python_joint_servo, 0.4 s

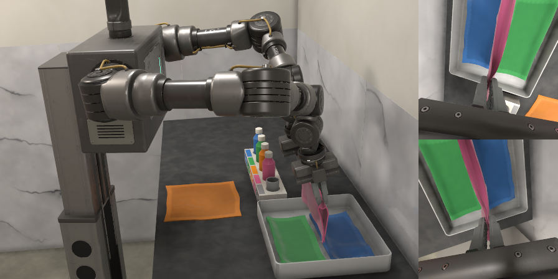R joints 97 20 -113 94 -63 -7 65, 582 -152 192, 21 4 -98, 97 14 21, 6. L joints 99 -2 -116 86 -66 -2 97, 556 21 192, 21 4 -98, -97 -14 -22, 7. Torso joints 839. Base. Camera 424 -1336 855, -10 92 -38, 99 9 -5
right.servo_j([1.684, 0.350, -1.975, 1.648, -1.104, -0.115, 1.141])
right.gripper.move(0.006)
left.servo_j([1.721, -0.041, -2.031, 1.505, -1.150, -0.037, 1.695])
left.gripper.move(0.007)
torso.move(0.839)
base.move(0.000, 0.000, 0.000)

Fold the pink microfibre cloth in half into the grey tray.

right.servo_j([1.651, 0.269, -2.013, 1.384, -0.992, -0.104, 0.980])
right.gripper.move(0.007)
left.servo_j([1.688, -0.071, -2.105, 1.265, -1.068, -0.045, 1.519])
base.move(0.000, 0.000, -0.001)
